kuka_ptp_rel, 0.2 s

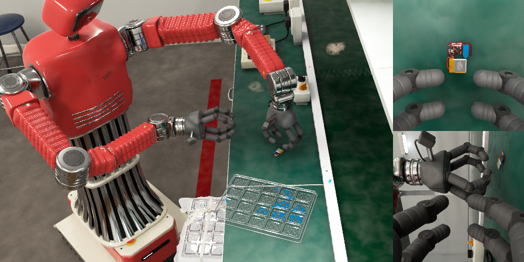R joints 85 5 -101 102 -26 -55 -81, 549 246 89, 70 71 0, 0 0 -100, 19, tips 18 -17 146, 18 17 147, -18 18 147, -18 -18 147. L joints 114 38 -114 63 -74 80 -151, 681 344 20, 0 0 -100, -99 -13 0, 26, tips 18 21 131, 18 -21 130, -18 -21 130, -18 21 130. Torso joints 245. Camera 1533 -552 1050, -66 44 -61, 63 77 -13

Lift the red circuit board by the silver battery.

R: GRIP(19.1)
L: PTP_REL {A1 -0.85, A2 0.11, A3 -0.05, A4 0.10, A5 -0.34, A6 -0.86, A7 0.05}
L: GRIP(26.5)
